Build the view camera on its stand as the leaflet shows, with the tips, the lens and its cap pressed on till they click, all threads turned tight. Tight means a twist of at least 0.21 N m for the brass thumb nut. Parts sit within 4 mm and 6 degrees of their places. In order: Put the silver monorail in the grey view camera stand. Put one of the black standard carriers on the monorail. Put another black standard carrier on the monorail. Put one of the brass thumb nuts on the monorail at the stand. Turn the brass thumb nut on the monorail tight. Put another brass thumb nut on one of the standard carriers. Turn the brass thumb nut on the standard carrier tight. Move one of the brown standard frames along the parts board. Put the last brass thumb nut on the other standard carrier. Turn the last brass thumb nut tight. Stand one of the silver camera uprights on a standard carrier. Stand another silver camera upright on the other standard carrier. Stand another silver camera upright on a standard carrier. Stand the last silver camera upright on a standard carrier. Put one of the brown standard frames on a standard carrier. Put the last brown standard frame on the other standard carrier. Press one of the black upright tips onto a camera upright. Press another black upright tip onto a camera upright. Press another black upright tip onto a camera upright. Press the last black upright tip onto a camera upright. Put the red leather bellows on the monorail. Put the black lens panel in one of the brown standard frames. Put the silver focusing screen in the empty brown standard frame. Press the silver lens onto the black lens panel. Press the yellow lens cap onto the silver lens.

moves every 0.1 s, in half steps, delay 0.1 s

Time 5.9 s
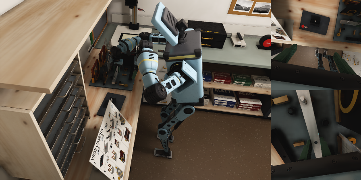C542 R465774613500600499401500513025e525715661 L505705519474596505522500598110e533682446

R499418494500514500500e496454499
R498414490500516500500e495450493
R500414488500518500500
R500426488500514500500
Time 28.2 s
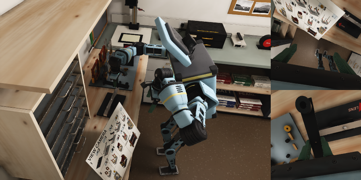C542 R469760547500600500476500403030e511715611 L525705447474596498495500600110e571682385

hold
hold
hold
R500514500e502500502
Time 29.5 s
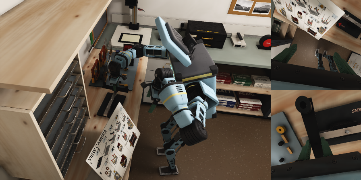C542 R468768547501600500476500403030e511718610 L526705447474596499495500600110e571682385

R500522498
R498518500
R498514500
R500510500
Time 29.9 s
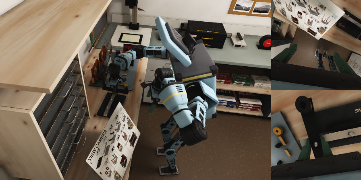C542 R468772547502600500476500403030e512720610 L526705447474596499495500600110e571682385

R500506500
hold
hold
R502504500500500498517
hold
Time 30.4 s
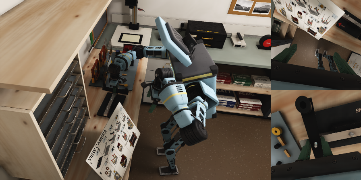C542 R468773547501600500476500403030e512721610 L526705447474596499495500600110e571682385

R500502500
hold
R500490500
R500470500
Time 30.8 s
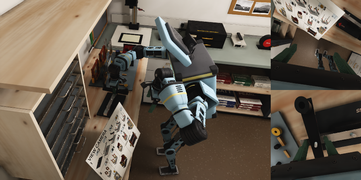C542 R468773547502600500476500403047e512721609 L526705447474596499495500600110e571682384

R500448500
R500432500
R500418500
R500404500e494446498
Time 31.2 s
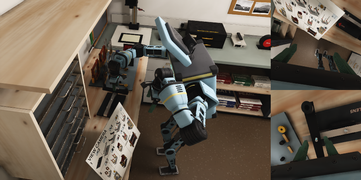C542 R468761547502600500477500403047e511714609 L526705447474596499495500600110e571682385

R500398506500502500500
R499404516500506500500e501438508
R497430540500516500500e508446527
R495462568500528500500e518470550
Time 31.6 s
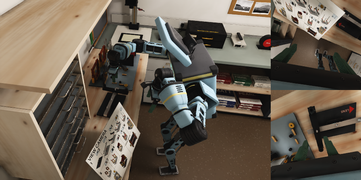C542 R468742548502600499475500403047e510704610 L526705447474596499495500600110e571682385

R495488586500536500500e523492560
R493492592500538500500
R493496594500536500500
R492496600502536500500
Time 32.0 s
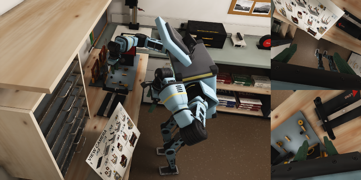C542 R467736568501600499449499414047e517701626 L526705448474596499495500600110e571682385

R492496606502536500500
R491498608500536500500
R491500608500536500500e536496551
R491500610502534500500e536494547
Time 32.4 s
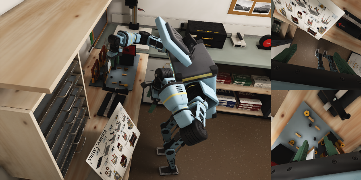C542 R465736591501600499427500431047e525701638 L526705447474596499495500600110e571682384

R491498608502534500500e535498541
R491498608500534500500e533500535
R491500610500534500500e532500531
R493504610500534500500e526500526
